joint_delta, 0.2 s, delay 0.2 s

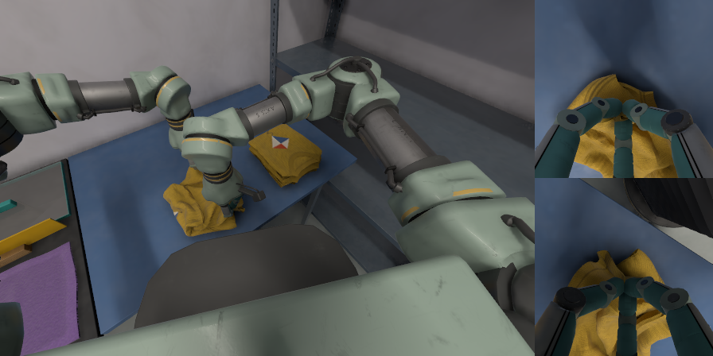R joints 90 8 -96 116 -125 102 142, 352 35 81, 0 0 -100, -42 91 0, 0, tips 0 -8 147, 6 4 147, -3 7 145. L joints 98 25 -108 92 -110 90 -26, 528 117 79, 0 0 -100, 43 -90 0, 2, tips 0 7 147, 8 -5 148, -9 -6 146. Torso joints 326. Base. Head -12 54. Camera 98 -14 550, 57 -12 -82, -20 -98 0

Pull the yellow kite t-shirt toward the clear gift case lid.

R509495510500510508500535t500528481i469481471m527480474 L511505502507505508497532t500473481i466520470m531519472 B500500500 E499500
